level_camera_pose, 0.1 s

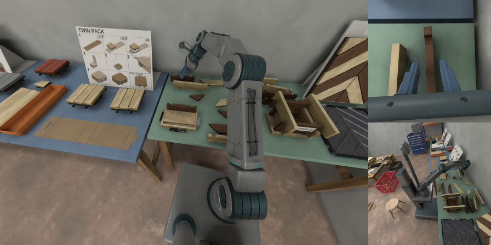R -13 465 678, -51 86 4, 6 -1 100, 32. Base. Camera 1320, 0 83 56, 100 0 0
R497616420449586504506499600032 B500500500

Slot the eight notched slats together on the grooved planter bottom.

R497620420
